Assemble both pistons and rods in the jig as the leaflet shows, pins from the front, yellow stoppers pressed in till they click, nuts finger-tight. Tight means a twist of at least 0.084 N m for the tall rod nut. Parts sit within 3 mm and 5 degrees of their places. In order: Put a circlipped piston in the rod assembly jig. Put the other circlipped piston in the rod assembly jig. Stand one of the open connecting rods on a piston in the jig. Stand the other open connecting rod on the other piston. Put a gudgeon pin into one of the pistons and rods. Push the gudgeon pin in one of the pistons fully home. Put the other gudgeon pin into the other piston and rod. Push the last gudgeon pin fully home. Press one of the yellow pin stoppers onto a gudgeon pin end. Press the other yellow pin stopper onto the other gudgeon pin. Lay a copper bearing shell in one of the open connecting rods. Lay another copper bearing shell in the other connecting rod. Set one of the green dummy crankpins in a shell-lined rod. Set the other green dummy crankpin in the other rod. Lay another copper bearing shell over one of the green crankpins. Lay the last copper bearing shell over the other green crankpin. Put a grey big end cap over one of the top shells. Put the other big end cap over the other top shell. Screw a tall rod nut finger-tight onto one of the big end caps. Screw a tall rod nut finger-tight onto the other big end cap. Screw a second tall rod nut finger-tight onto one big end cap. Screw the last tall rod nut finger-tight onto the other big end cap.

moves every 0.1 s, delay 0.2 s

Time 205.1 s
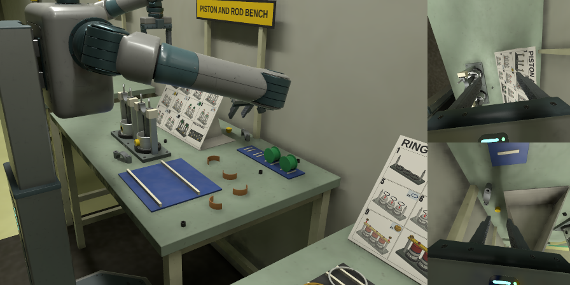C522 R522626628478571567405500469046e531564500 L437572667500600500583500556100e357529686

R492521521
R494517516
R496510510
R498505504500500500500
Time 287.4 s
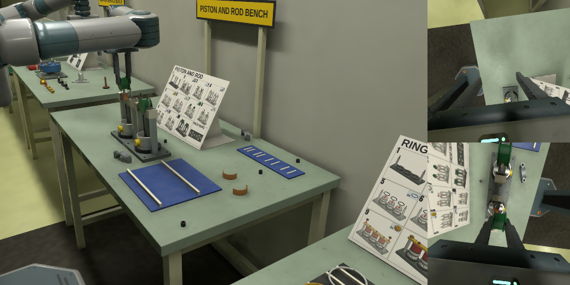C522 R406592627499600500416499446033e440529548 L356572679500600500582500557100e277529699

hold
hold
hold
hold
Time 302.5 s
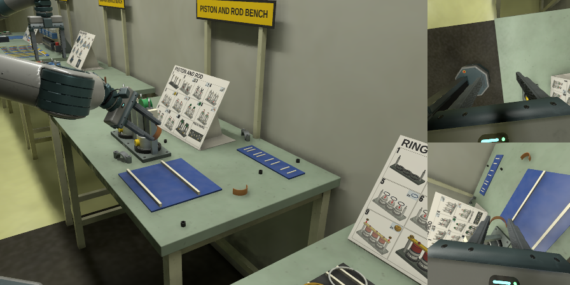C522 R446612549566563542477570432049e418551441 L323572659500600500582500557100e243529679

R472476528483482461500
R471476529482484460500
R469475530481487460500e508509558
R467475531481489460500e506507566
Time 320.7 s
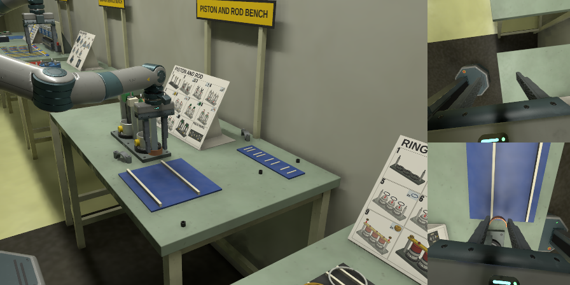C522 R446634553500600500411500455050e390562489 L297572704500600500583500556100e218529723

R482496508503494495500
R471494514505489490500
R462492520507484486500
R454491524508478481500
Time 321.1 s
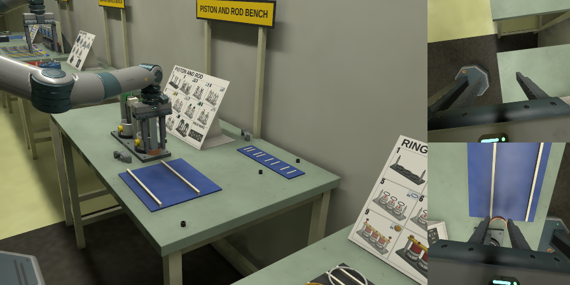C522 R443633555504600502413505450050e389562485 L297572704500600500583500556100e218530723

R449490528509473477500
R448487531509470472500
R449485532508468469500
R451483534505468467500
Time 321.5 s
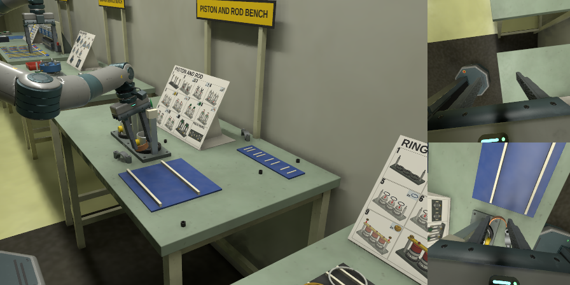C522 R429631563525596514432528432050e384563473 L297572704500600500583500556100e218530723

R455480535503469465500
R459477536501471463500
R462475537499473462500
R464472539498475461500
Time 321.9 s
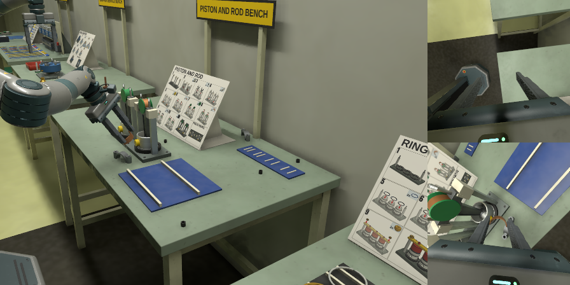C522 R415626573550581530472549417050e380566467 L297572704500600500583500556100e218530723

R467468540496477459500
R469465542494479458500
R472462544493482457500e505531542
R475458547492485456500e507530551
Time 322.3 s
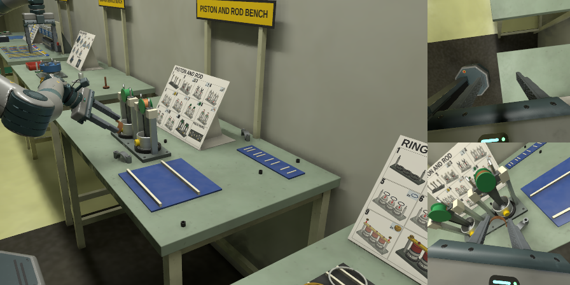C522 R406618583567560543510550414050e380572471 L297572704500600500583500556100e218530723

R478455549491488455500
R480452553490491456500
R483452555490494458500
R490457555492496465500
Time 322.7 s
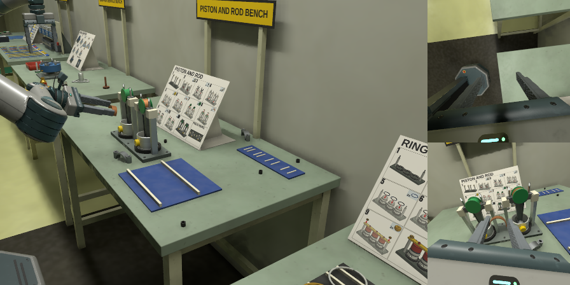C522 R398605600581526552546526415050e382583489 L297572704500600500583500556100e218530723

R498464552494498473500
R509475544496499483500e508495544
R517485536e508491531
R520493525e507490519
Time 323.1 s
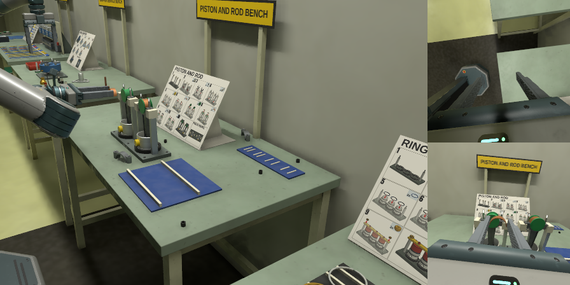C522 R396593616584502554553503416050e384586508 L297572704500600500583500556100e218530723

R519498517
R513500509
hold
hold
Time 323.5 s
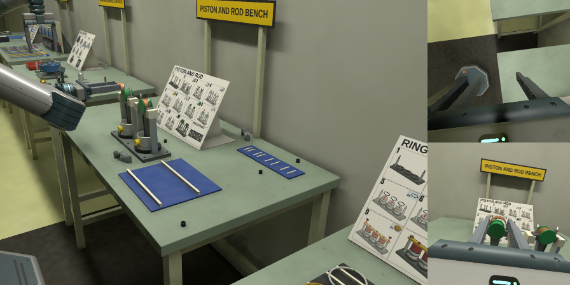C522 R402592623584500554554500416050e385584513 L297572704500600500583500556100e218530723

hold
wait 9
R503500501
R507500503
R511501505
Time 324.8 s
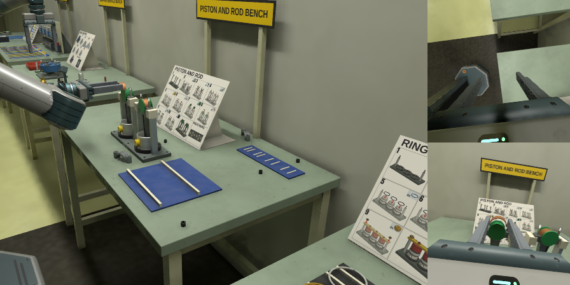C522 R402592624584500554554500416050e385583513 L297572704500600500583500556100e218530723

R513502506
R512506506
R509509504
R505510503
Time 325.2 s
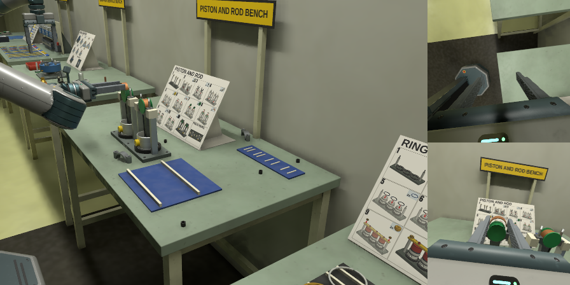C522 R406593626584500554554500416050e386583514 L297572704500600500583500556100e218530723

R502509500
R501506499
R500503499
hold
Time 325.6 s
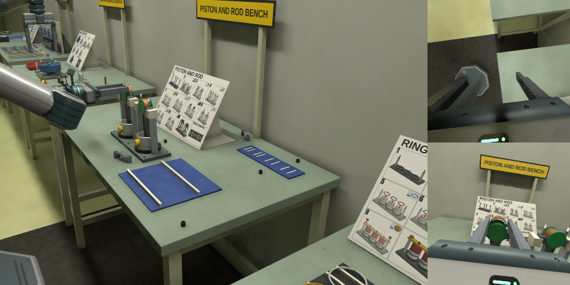C522 R408596627584500554554500416050e385584514 L297572704500600500583500556100e218530723

hold
hold
R499499498500500499514
R499499498500500499509
hold
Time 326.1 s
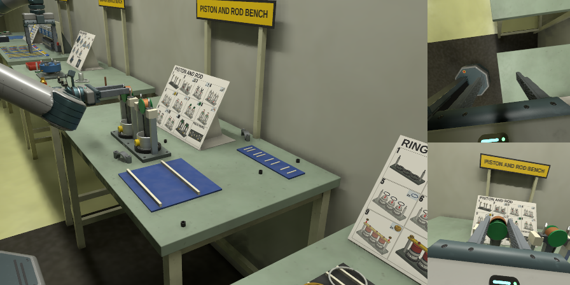C522 R408596627584500554554500416050e385584514 L297572704500600500583500556100e218530723

R500499499500500500500
hold
R500499499
hold
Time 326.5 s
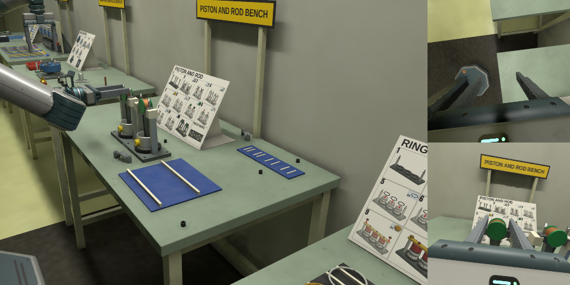C522 R408597627584500554554500416059e385584514 L297572704500600500583500556100e218530723

hold
R498499497
R492497493
R485497487500500501500
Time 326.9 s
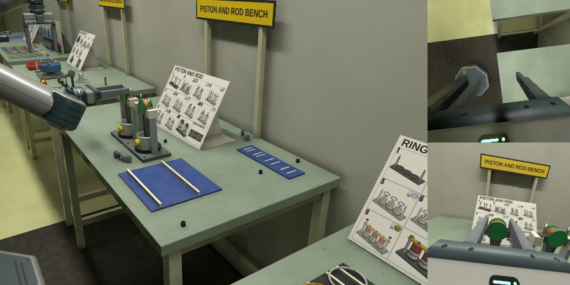C522 R408596627584500554554500416059e385584514 L297572704500600500583500556100e218530723

R481498476501500505500
R481503466501500510500e499498475
R487510458503501521500e500493465
R496516454503503531500
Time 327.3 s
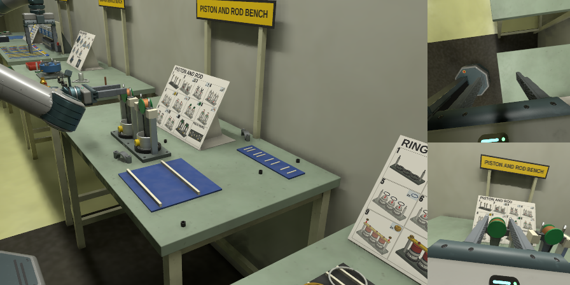C522 R404596623584502554554501416059e384585510 L297572704500600500583500556100e218530723

R503521456504506539500
R507522459504508543500
R508523462504510544500
R508522463503513544500
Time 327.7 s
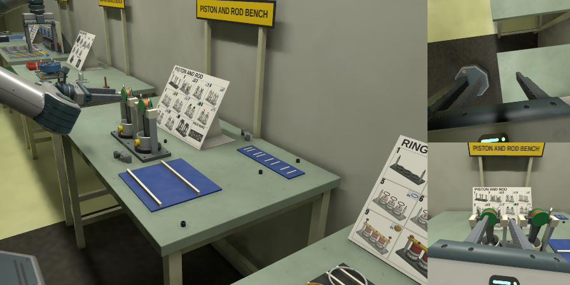C522 R403601610581527551548520414059e385581498 L297572704500600500583500556100e218530723

R507521464502515544500
R506521465500517543500
R506520465498520543500
R505519465497521542500
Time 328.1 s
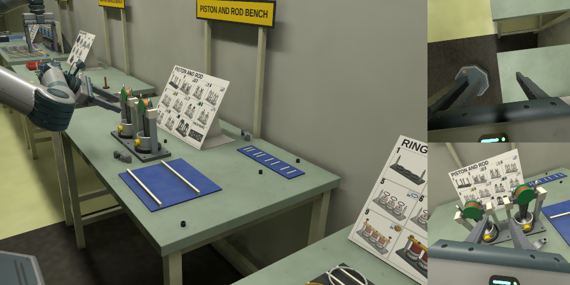C522 R406607601570556544526537411059e386576491 L297572704500600500583500556100e218530723

R505518465495523541500
R504518464493525539500
R504518464491525537500
R504519464490525534500
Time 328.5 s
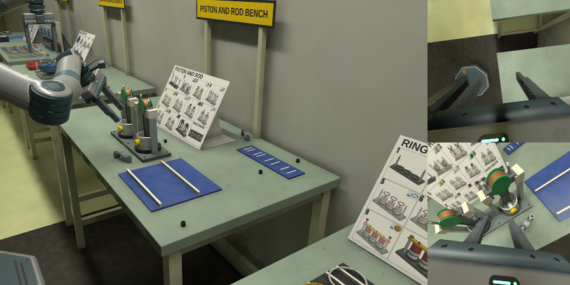C522 R408614590546584529489538408059e387570487 L297572704500600500583500556100e218530723

R504520465489523530500
R504522468489520525500
R504525473491516519500e501502507
R503527479494511513500
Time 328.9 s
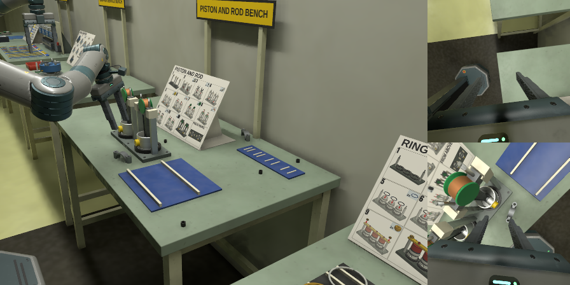C522 R411621578514599509451515414059e388568489 L297572704500600500583500556100e218530723

R502527485496507507500
R501523491
R500516495
hold
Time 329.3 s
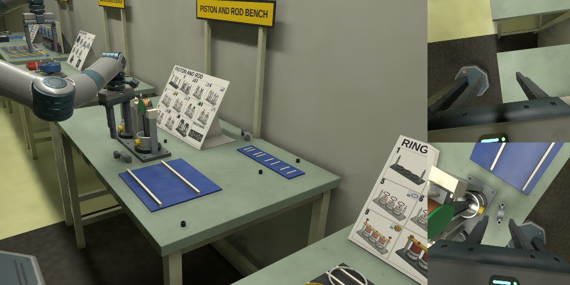C522 R412629572500600501440501420059e388569490 L297572704500600500583500556100e218529723

R500503499500500500500
hold
hold
hold
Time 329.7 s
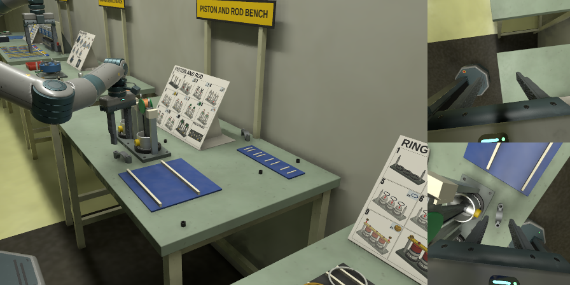C522 R412632571500600500439500421059e388570490 L297572704500600500583500556100e218529723

hold
R499507499500500500483
R498516499
R498526499
R498530499
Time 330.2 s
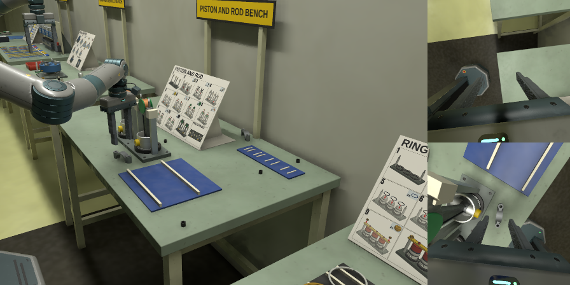C522 R412634571500600500439500421042e387571490 L297572704500600500583500556100e218529723

R498528499
R499522499
R499514499
R499507500
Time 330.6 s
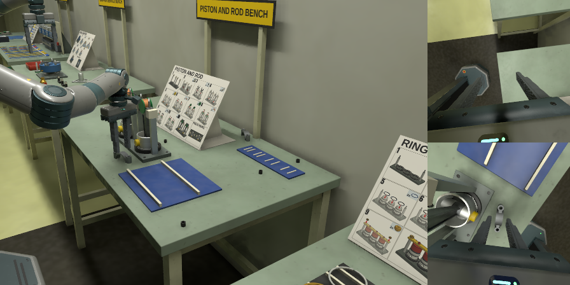C522 R412642571500600500439500421042e386574490 L297572704500600500583500556100e218529723

hold
hold
hold
hold
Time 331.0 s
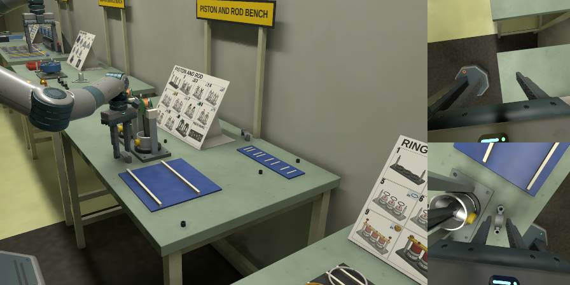C522 R412645571500600500439500421042e386575490 L297572704500600500583500556100e218529723

R499499499500500500460
R499499499500500500460
R499499499500500500463
hold
hold
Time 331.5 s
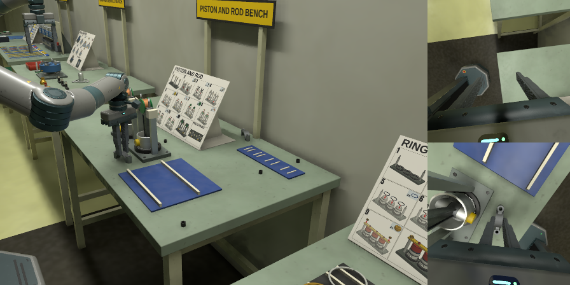C522 R412645571500600500439500421022e386576490 L297572704500600500583500556100e218529723

hold
R499491499
R500481499
R501467501
R503456503500502500500
R506443506500505500500
R511434509500509500500
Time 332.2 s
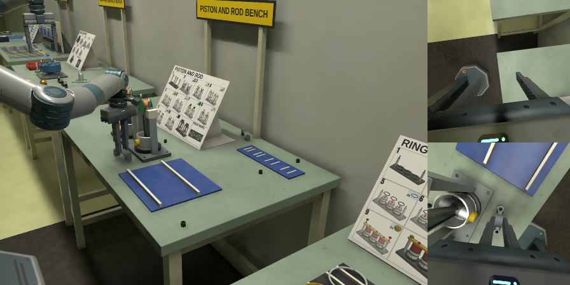C522 R412639571500600500439500421022e387573490 L297572704500600500583500556100e218529723

R515427514500512500500
R518424517500515500500e518457525
R520422519500516500500e519444526
R521422519500517499500e518437527
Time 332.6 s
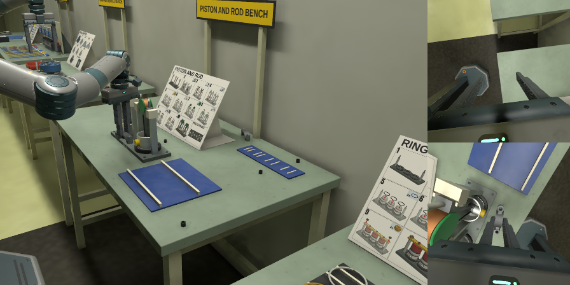C522 R415623574500600500434500425022e390567493 L297572704500600500583500556100e218529723

R521425519500515499500e514436525
R520430519501514499500e511440527
R520437517501510500500e508445527
R521446517501507500500e505457528
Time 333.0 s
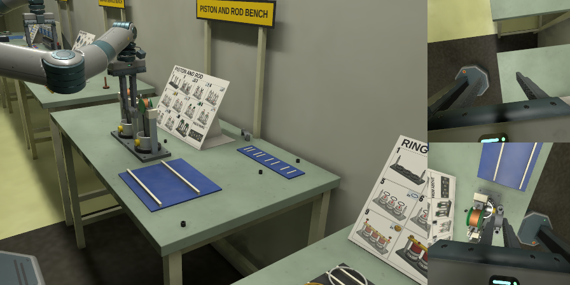C522 R422597581500600500421500439022e396545503 L297572704500600500583500556100e218529723

R521463517500504500500e503470530 Le502499500
R521479516500502499500
R518496513
R514505509
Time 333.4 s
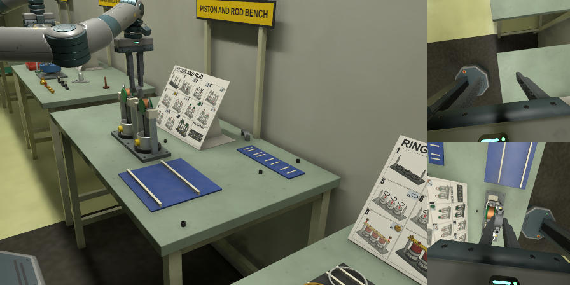C522 R427583586500600500416500445022e397535509 L297572704500600500583500556100e218529723

hold
R503504501
hold
hold
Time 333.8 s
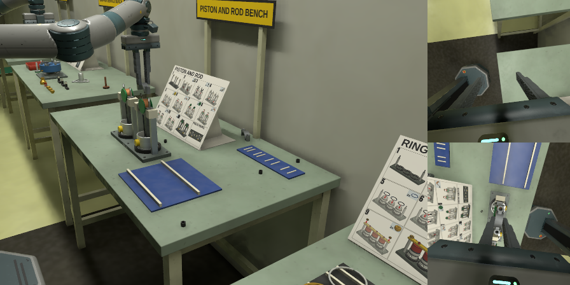C522 R433583590500600500416500446022e397534514 L297572704500600500583500556100e218529723

hold
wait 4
R499500499
R500501498
R500503498
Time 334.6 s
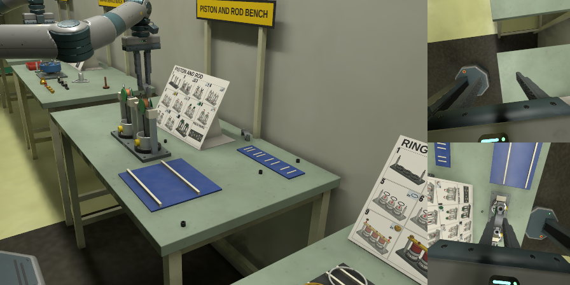C522 R433583590501600500416500446022e397534514 L297572704500600500583500556100e218529723

R500504498
R499505498500501500500
R499506498
R499506498
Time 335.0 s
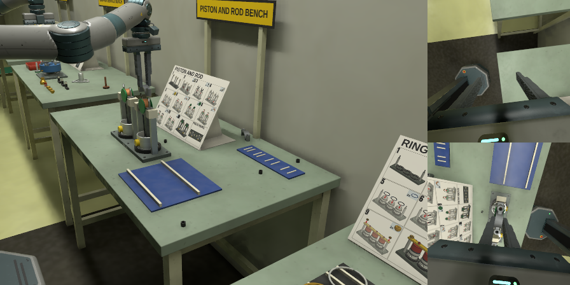C522 R433585590501600500416500446022e397535514 L297572704500600500583500556100e218529723

R499506499
R499506499
R499506499
R499506499
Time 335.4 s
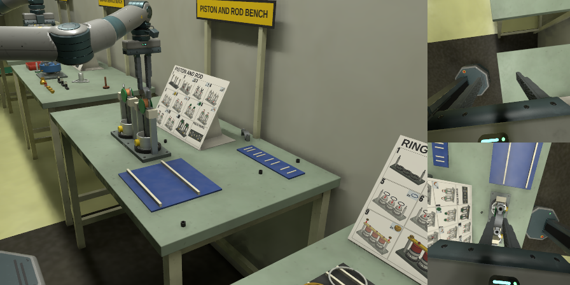C522 R433587590501600500416500446022e397536514 L297572704500600500583500556100e218529723

R499506499
R499506499
R499506499
R499506499
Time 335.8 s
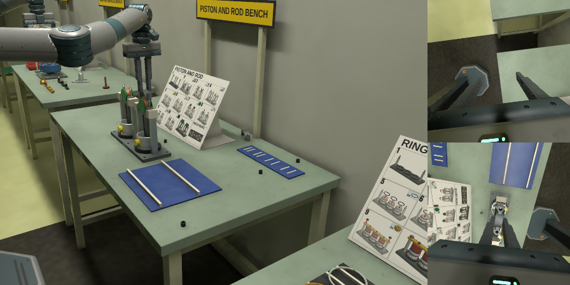C522 R433590590500600500416500446022e397537514 L297572704500600500583500556100e218529723

R499506499
R499507499
R499507499
R499507498
